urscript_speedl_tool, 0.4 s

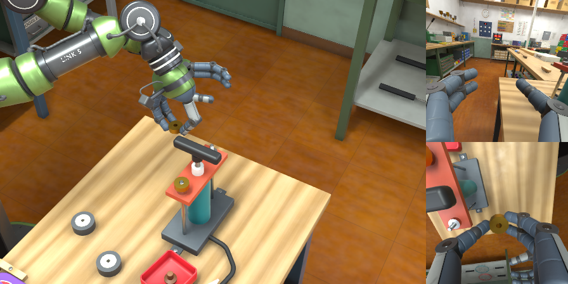R -73 800 835, 1 100 0, -81 1 58, 20, tips 0 -18 144, 12 20 146, -12 19 146. L 9 853 1013, 85 0 -52, -52 -1 -85, 60, tips 0 39 146, 12 -38 146, -12 -38 147. Base. Camera 1003, 0 71 70, 100 0 0

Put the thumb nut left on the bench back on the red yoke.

speedl(in_tool([-0.018, -0.158, -0.004, 0.00, 0.00, 0.00]), a=5) # right
rq_move(244) # right
set_thumb([0.000, 0.000, 0.000]) # right
set_index([0.000, 0.000, 0.000]) # right
set_middle([0.000, 0.000, 0.000]) # right
speedl(in_tool([0.000, 0.000, 0.000, 0.00, 0.00, 0.00]), a=5) # left
rq_move(133) # left
set_thumb([0.000, 0.000, 0.000]) # left
set_index([0.000, 0.000, 0.000]) # left
set_middle([0.000, 0.000, 0.000]) # left
set_base([0.000, 0.000, 0.000])
